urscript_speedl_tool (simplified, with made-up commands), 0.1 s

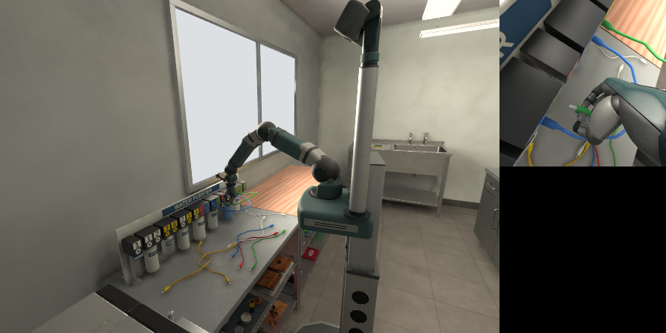R -174 586 1338, -46 79 -39, 50 60 63, 1, tips 17 36 105, 18 58 107, 7 45 63. Base. Camera 768, -1 25 97, 100 4 0

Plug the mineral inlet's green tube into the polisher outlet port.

speedl(in_tool([0.030, 0.004, 0.021, 0.02, -0.01, 0.10]), a=5)
rq_move(255)
set_thumb([0.000, 0.000, 0.000])
set_index([0.000, 0.000, 0.000])
set_middle([0.000, 0.000, 0.000])
set_base([0.000, 0.000, 0.00])
